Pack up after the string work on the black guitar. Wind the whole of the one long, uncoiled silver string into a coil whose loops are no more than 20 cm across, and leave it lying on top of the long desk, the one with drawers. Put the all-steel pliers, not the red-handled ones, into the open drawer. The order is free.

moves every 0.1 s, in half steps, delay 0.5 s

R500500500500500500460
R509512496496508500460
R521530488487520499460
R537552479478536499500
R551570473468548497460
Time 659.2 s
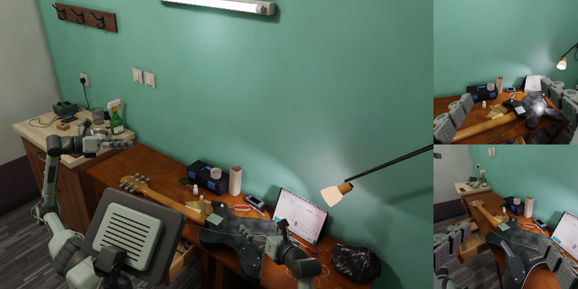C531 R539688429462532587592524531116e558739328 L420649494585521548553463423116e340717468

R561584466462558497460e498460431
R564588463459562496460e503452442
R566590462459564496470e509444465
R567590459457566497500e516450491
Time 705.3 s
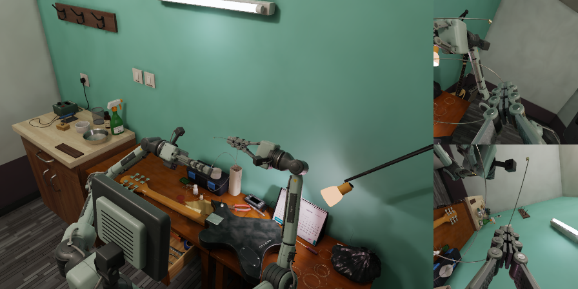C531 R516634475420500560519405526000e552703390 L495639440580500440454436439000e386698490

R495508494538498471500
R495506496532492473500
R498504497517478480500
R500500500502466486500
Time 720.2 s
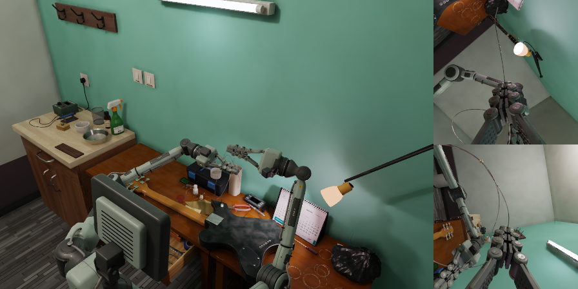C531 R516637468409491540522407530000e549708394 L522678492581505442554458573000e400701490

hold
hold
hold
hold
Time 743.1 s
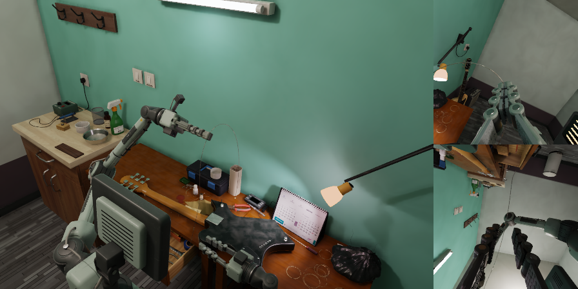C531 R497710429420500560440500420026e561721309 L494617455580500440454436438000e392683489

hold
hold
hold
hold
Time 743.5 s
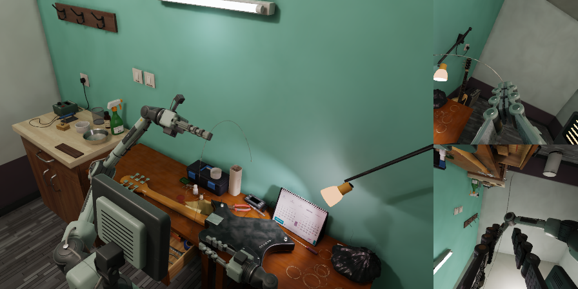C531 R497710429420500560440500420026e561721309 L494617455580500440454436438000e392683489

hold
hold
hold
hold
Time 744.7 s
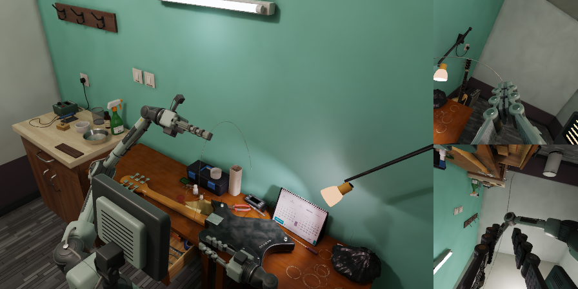C531 R497710429420500560440500420026e561721309 L494617455580500440454436438000e392683489

hold
hold
hold
hold
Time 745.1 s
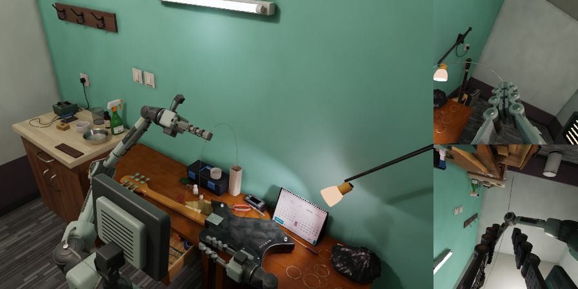C531 R497710429420500560440500420026e561721309 L494617455580500440454436438000e392683489

hold
hold
hold
hold
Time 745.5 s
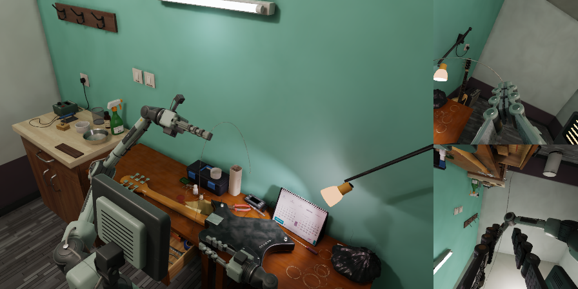C531 R497710429420500560440500420026e561721309 L494617455580500440454436438000e392683489

hold
hold
hold
hold
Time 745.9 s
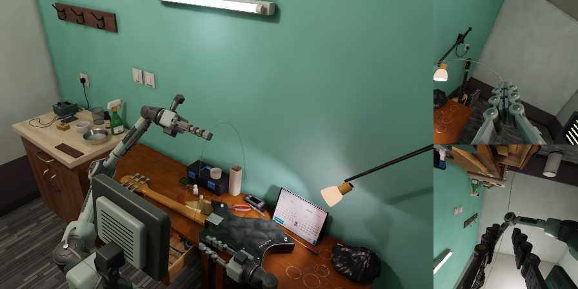C531 R497710429420500560440500420026e561721309 L494617455580500440454436438000e392683489

hold
hold
hold
hold
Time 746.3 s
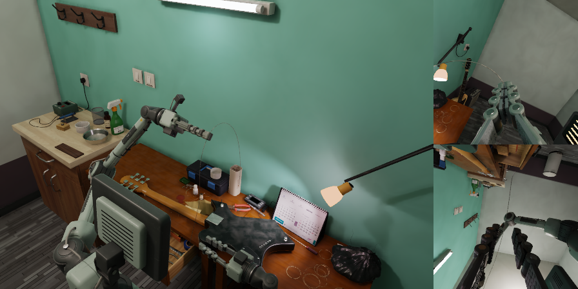C531 R497710429420500560440500420026e561721309 L494617455580500440454436438000e392683489

hold
hold
hold
hold
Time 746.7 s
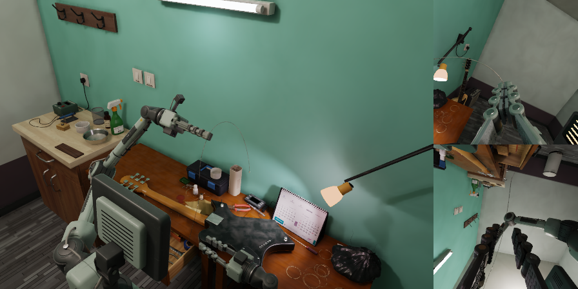C531 R497710429420500560440500420026e561721309 L494617455580500440454436438000e392683489

hold
hold
hold
hold
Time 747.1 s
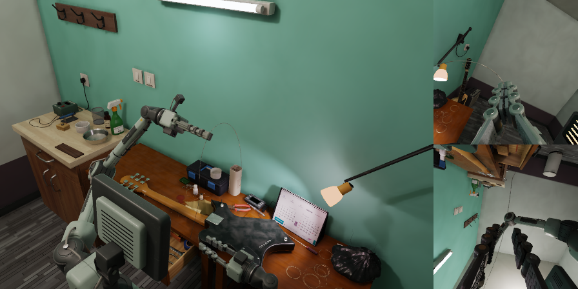C531 R497710429420500560440500420026e561721309 L494617455580500440454436438000e392683489

hold
hold
hold
hold
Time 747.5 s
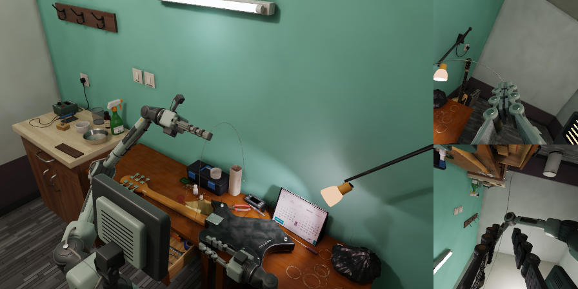C531 R497710429420500560440500420026e561721309 L494617455580500440454436438000e392683489

hold
hold
hold
hold
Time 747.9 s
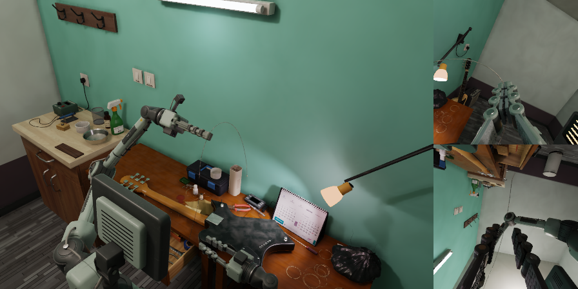C531 R497710429420500560440500420026e561721309 L494617455580500440454436438000e392683489

hold
hold
hold
hold
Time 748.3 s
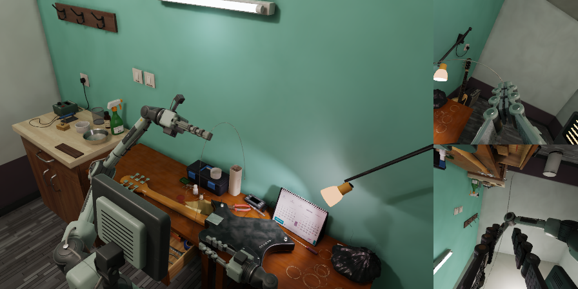C531 R497710429420500560440500420026e561721309 L494617455580500440454436438000e392683489

hold
hold
hold
hold
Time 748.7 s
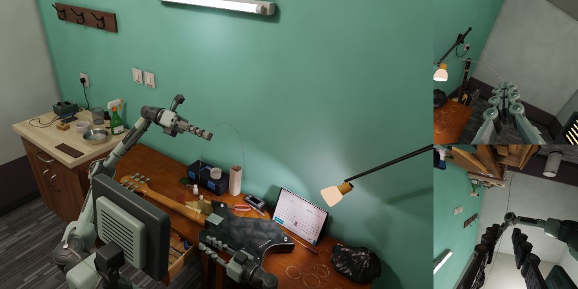C531 R497710429420500560440500420026e561721309 L494617455580500440454436438000e392683489

hold
hold
hold
hold
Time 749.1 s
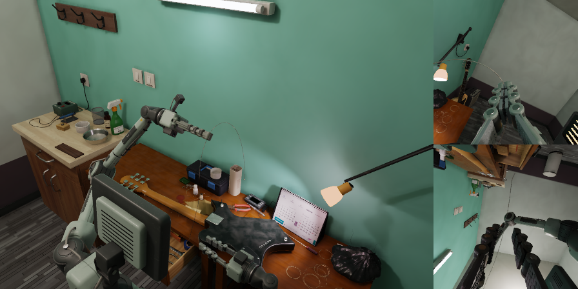C531 R497710429420500560440500420026e561721309 L494617455580500440454436438000e392683489

hold
hold
hold
hold
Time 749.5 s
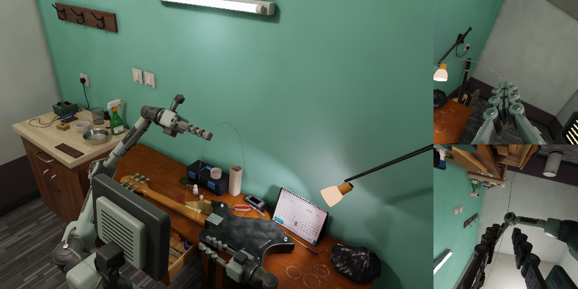C531 R497710429420500560440500420026e561721309 L494617455580500440454436438000e392683489

hold
R482500513508500511500
R464500529517500520500
R458500534517500520500
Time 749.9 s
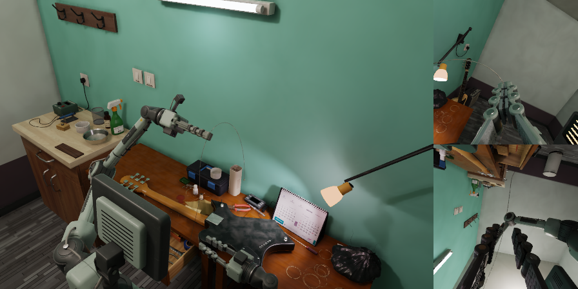C531 R497710429420500560440500420026e561721309 L494617455580500440454436438000e392683489

R458496531512500513500
R462494529
R468494524501500502474
R482496513
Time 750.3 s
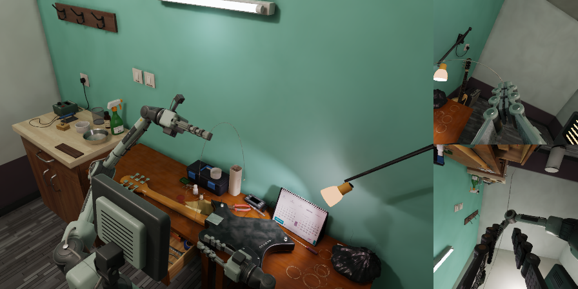C531 R493710432420490560440501420026e560728313 L494617455580500440454436438000e392683489

hold
hold
hold
hold
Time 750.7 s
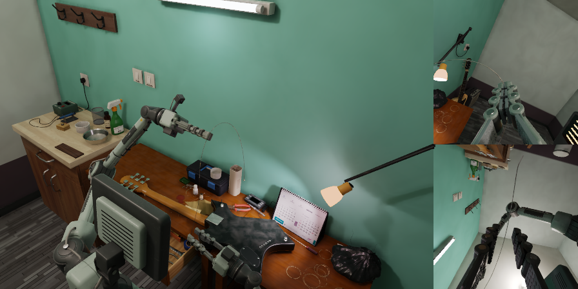C531 R485709438421481558440502420026e558737323 L494617455580500440454436438000e392683489

R503500500502500499500
R511502504508500494500 L499502498
R523506510514500489500 L500504497
R534510519521500482500 L500506497
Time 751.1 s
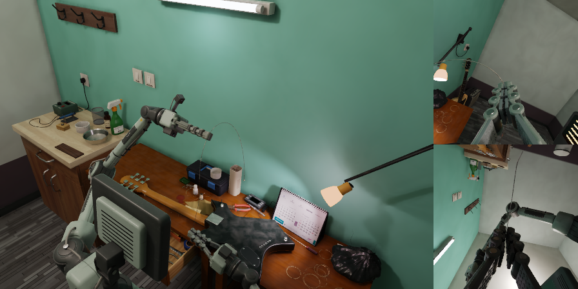C531 R484709438421481558440502420000e559737323 L494617455580500440454436438000e392683489

R544510525529500476500 L502508496
R557506532539502468500 L501510494
R568502537545502464500 L501512492
R579496538550502457500 L501514492
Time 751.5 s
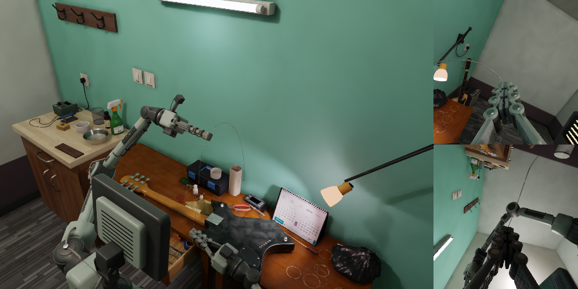C531 R487710440420482558440509420000e558738324 L494617454580500440454436438000e392683489

R584488539554502455500 L501514492
R585478536555504456500 L500514490
R584468535556504455500 L500514490
R577460532556504455500 L500514490
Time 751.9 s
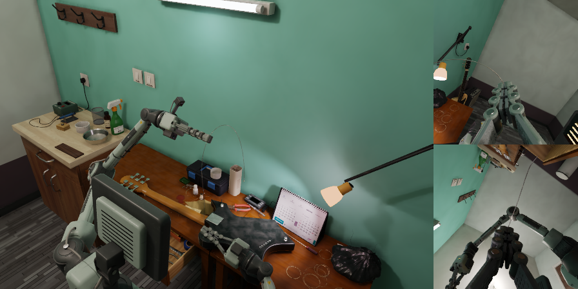C531 R499711446417485553446544428000e558741331 L494619453580500440454436438000e391684489

R570454533556504455500 L501514492
R559450528556504458500 L501514492
R552444526554504459500 L502514489
R546438525554506459500 L502514489
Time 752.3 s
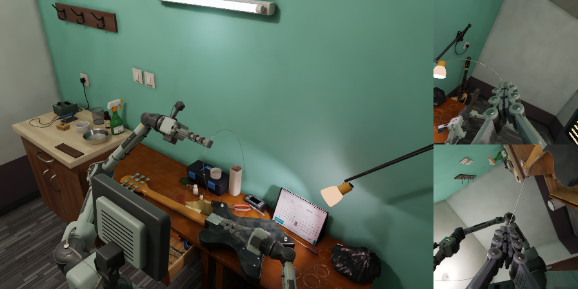C531 R518707454414492550467584456000e558740344 L495622451580500440454436438000e389686490

R541432524556506458500 L500514490
R538426524558504457500 L500514490
R532420523559504458500 L501514492
R527418522559504458500 L501514492
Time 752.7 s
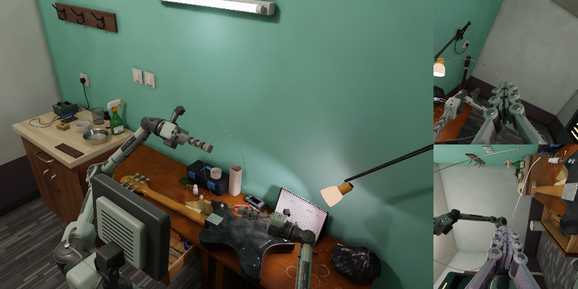C531 R533694461413500550501600502000e560733357 L495626448580500440454436438000e388688490

R521418522559504458500 L500514490
R514420519558504461500 L500514490
R508424514557504462500 L501514492
R506424511557504462500 L501514492
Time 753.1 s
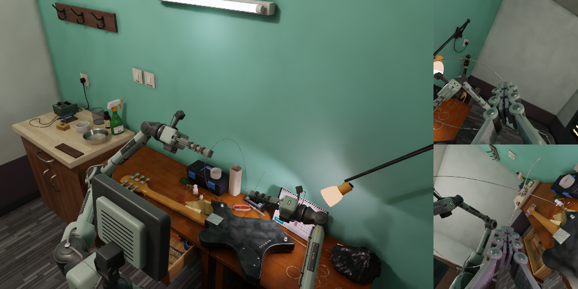C531 R540680466415504553529588539000e560722369 L495628447580500440454436439000e387690490

R502424509558504461500 L500514490
R496428505560502460500 L500514490
R490432500560502460500 L503514490
R482438496560500460500 L503514490
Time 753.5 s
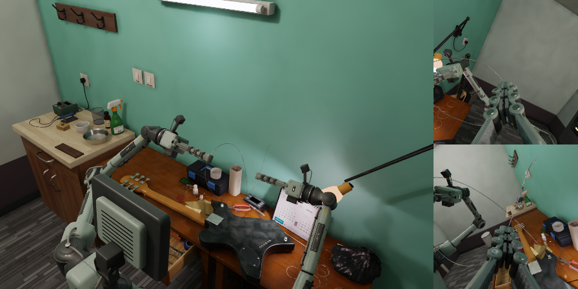C531 R544663470418506557551551569000e559711377 L495631445580500440454436438000e386691490

R477444492560500460500 L500514490
R473454488557500462500 L498514491
R470464483552500466500 L501512492
R471474484543498470500e493508510 L502510493e500502500
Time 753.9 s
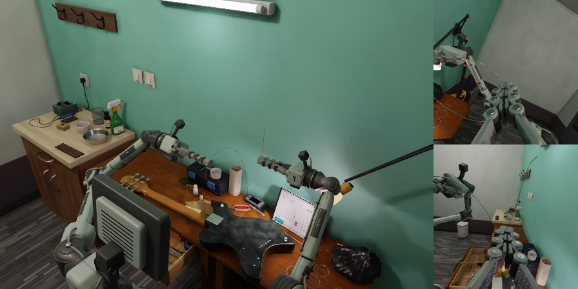C531 R543647471420504560560499580000e558702382 L496635442580500440454436438000e385693490

R470482487535498476500 L501510494e497502500
R472488493527498482500 L500508497
R478494497519500488500 L500504497
R487498500510500493500
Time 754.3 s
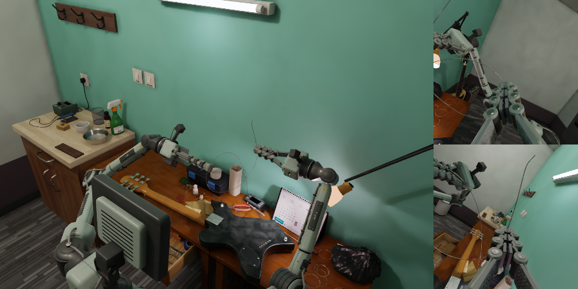C531 R537636468421501561552449569000e557700384 L496637440580500440454436438000e384694490

hold
hold
R500500500
hold
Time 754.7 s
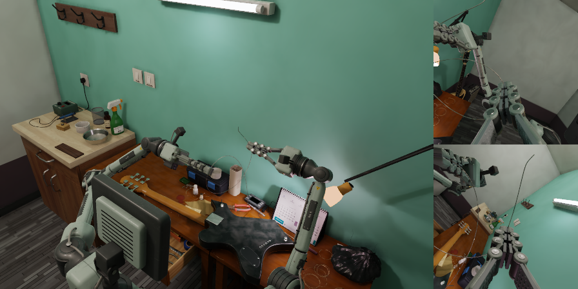C531 R531633466420500560543429556000e555702385 L496639439580500440454436438000e384694490

hold
hold
hold
hold
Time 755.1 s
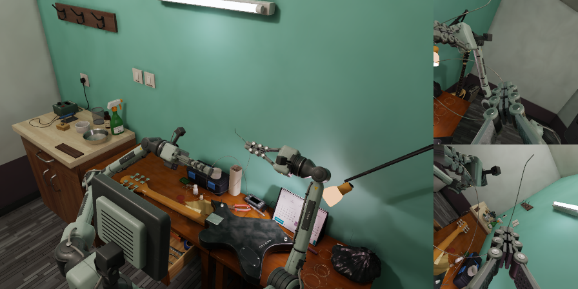C531 R531633466420500560542428555000e555702386 L496639439580500440454436438000e384694490

hold
hold
R482506513501498502500
R468514527504496502500
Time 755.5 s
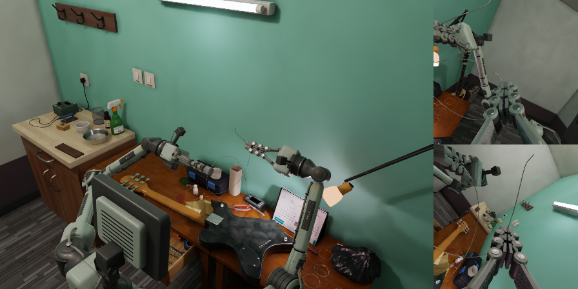C531 R531633466420500560542428555000e555702386 L496639439580500440454436438000e384694490

R462518533507496500500
R468516527512498496500
R476510515522498486500
R488506507532500476500
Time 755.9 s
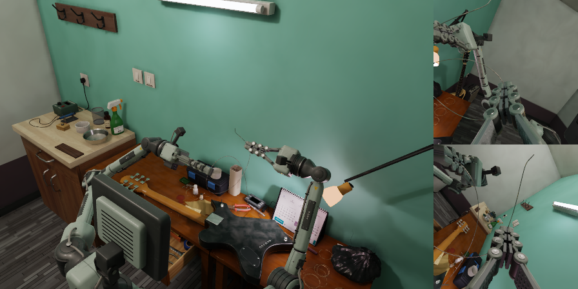C531 R530634467420500560542428555000e555702386 L496639439580500440454436438000e384694490

R496502501537500472500
R496502498540500470500
R496502498542500469500
R496504498542500469500
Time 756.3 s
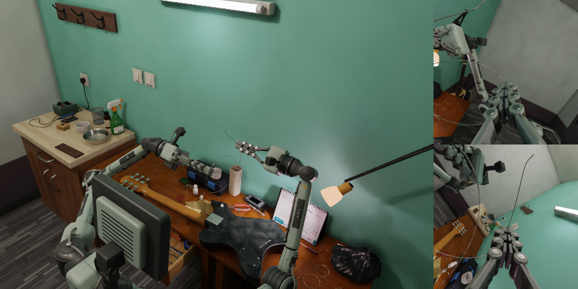C531 R522637473418498558537421548000e552706390 L496639439580500440454436438000e384694490

R498504497540500470500
R496502498540500470500
R496502498538498471500
R496502498534492475500
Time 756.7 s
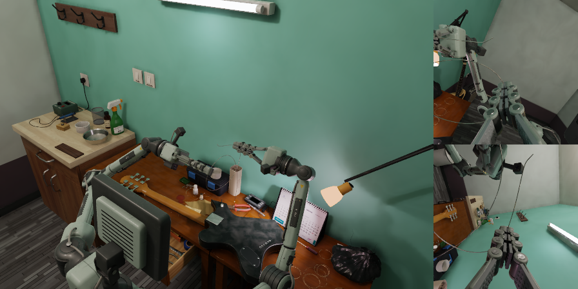C531 R521637473418499557517404522000e550707392 L496639439580500440454436438000e384694490

R498504497517478482500
R496504495502462489500
R495504494494454492500
R496504491489454496500
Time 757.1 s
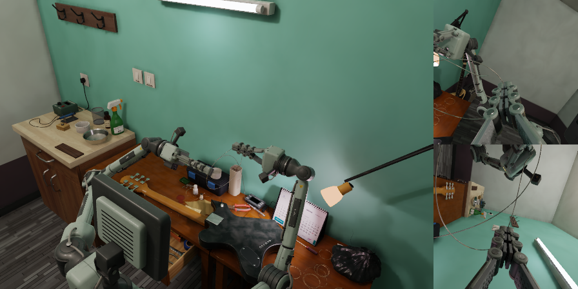C531 R521638472417500556494401491000e550707393 L496639439580500440454436438000e384694490

R496504491486460501500
R496504491479468508500
R497502492469482518500
R501502494462494526500
